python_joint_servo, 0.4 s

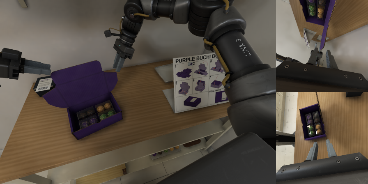R joints 111 22 -112 70 -61 45 -127, 628 -142 236, -7 47 -88, 100 9 -3, 28. L joints 94 40 -76 84 -55 34 67, 618 129 310, 8 -85 -53, 100 9 0, 28. Torso joints 748. Base. Head -24 46. Camera 124 -33 585, 64 -28 -72, -40 -91 0
right.servo_j([1.944, 0.387, -1.958, 1.214, -1.068, 0.777, -2.211])
right.gripper.move(0.028)
left.servo_j([1.639, 0.698, -1.330, 1.466, -0.964, 0.599, 1.164])
left.gripper.move(0.028)
torso.move(0.748)
base.move(0.000, 0.000, 0.000)
head.move(-0.417, 0.803)

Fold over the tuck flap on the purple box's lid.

right.servo_j([1.905, 0.323, -2.004, 1.169, -1.043, 0.711, -2.230])
left.servo_j([1.596, 0.694, -1.331, 1.478, -0.939, 0.570, 1.153])
base.move(0.000, 0.000, -0.001)
head.move(-0.414, 0.802)
